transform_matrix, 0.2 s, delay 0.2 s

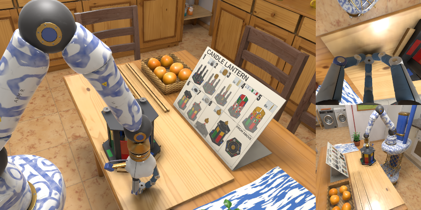R 377 -188 36, 3 -1 -100, 94 35 3, 19, tips 0 -16 144, 16 9 145, -15 9 145. Base. Camera -13 -537 763, 63 48 -61, 62 -78 3
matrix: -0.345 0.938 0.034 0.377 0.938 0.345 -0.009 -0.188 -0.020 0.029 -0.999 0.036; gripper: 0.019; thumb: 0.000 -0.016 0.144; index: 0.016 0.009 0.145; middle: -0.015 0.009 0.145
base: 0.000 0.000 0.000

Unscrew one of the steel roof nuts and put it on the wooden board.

matrix: -0.346 0.938 0.035 0.378 0.938 0.347 -0.009 -0.188 -0.020 0.030 -0.999 0.030; gripper: 0.004; thumb: 0.001 -0.011 0.142; index: -0.009 -0.001 0.130; middle: 0.003 0.007 0.137
